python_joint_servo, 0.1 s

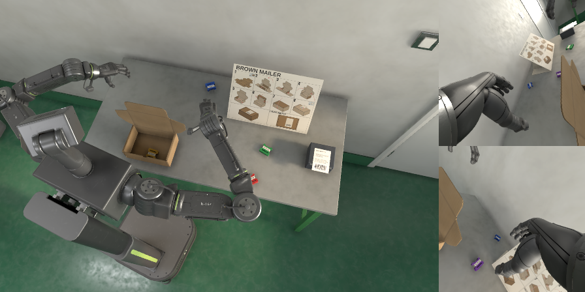R joints 66 74 -57 129 73 -53 22, 471 -197 1140, 19 14 -97, 79 56 24, 64, tips 13 1 105, 18 77 106, 3 78 106, -10 78 103, -23 79 90. L joints 53 73 -43 130 73 -57 20, 471 205 1143, 20 -14 -97, -80 56 -24, 67, tips 13 1 104, 18 -79 105, 4 -79 105, -11 -80 102, -23 -80 90. Torso joints 801. Base. Camera -63 -549 2237, 36 20 -91, 43 -90 -3
right.servo_j([1.144, 1.295, -0.994, 2.260, 1.282, -0.933, 0.391])
right.gripper.move(0.064)
right.move_thumb(0.013, 0.001, 0.105)
right.move_index(0.018, 0.077, 0.106)
right.move_middle(0.003, 0.078, 0.106)
right.move_ring(-0.010, 0.078, 0.103)
right.move_little(-0.023, 0.079, 0.090)
left.servo_j([0.930, 1.267, -0.742, 2.261, 1.281, -0.997, 0.353])
left.gripper.move(0.067)
left.move_thumb(0.013, 0.001, 0.104)
left.move_index(0.018, -0.079, 0.105)
left.move_middle(0.004, -0.079, 0.105)
left.move_ring(-0.011, -0.080, 0.102)
left.move_little(-0.023, -0.080, 0.090)
torso.move(0.801)
base.move(0.000, 0.000, 0.000)

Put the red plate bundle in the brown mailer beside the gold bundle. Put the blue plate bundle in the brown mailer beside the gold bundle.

right.servo_j([1.144, 1.300, -0.993, 2.265, 1.283, -0.931, 0.392])
left.servo_j([0.930, 1.269, -0.741, 2.265, 1.280, -0.997, 0.357])
left.gripper.move(0.068)
left.move_thumb(0.013, 0.002, 0.105)
left.move_index(0.018, -0.080, 0.105)
left.move_ring(-0.011, -0.079, 0.102)
left.move_little(-0.023, -0.081, 0.089)
base.move(0.050, -0.005, -0.075)
